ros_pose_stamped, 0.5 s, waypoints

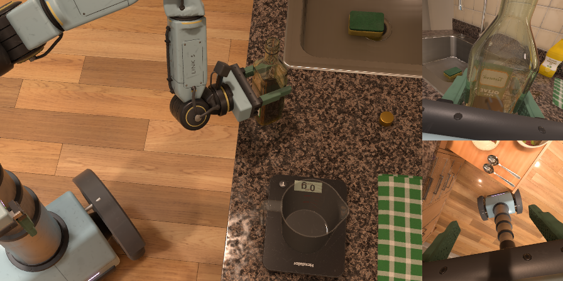R 422 4 422, 0 0 -100, 0 -100 0, 110. L 334 644 151, 21 97 -12, 98 -22 -2, 62. Camera 860 122 1314, -38 24 -89, 61 79 -5
right_pose: {position: {x: 0.4217, y: 0.0037, z: 0.4221}, orientation: {x: 1.000, y: 0.000, z: 0.000, w: 0.000}}
right_gripper: {position: 0.1100}
left_pose: {position: {x: 0.3341, y: 0.6440, z: 0.1512}, orientation: {x: -0.589, y: -0.463, z: -0.511, w: 0.421}}
left_gripper: {position: 0.0615}

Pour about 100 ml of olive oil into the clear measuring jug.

right_pose: {position: {x: 0.4213, y: 0.0026, z: 0.4222}, orientation: {x: 1.000, y: 0.000, z: 0.000, w: 0.000}}
left_pose: {position: {x: 0.3651, y: 0.6349, z: 0.1743}, orientation: {x: -0.667, y: -0.352, z: -0.475, w: 0.454}}
left_gripper: {position: 0.0517}
